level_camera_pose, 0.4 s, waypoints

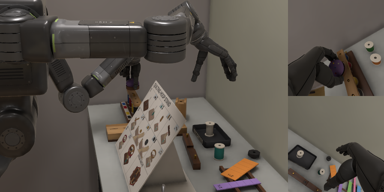R 212 372 1208, 0 100 0, 98 0 20, 96, tips 15 -12 123, 21 106 124, 4 106 125, -13 107 122, -28 104 102. L -46 504 1550, 0 100 0, 31 0 -95, 45, tips 15 -17 124, 24 -77 125, 6 -78 125, -10 -43 56, -22 -42 51. Base. Camera 638, 0 34 94, 100 0 0
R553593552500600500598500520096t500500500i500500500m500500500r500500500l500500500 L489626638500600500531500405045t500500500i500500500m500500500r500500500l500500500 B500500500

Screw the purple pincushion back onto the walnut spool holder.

L489631638500600500533500406030t502478496i499510498m500511497r500500501
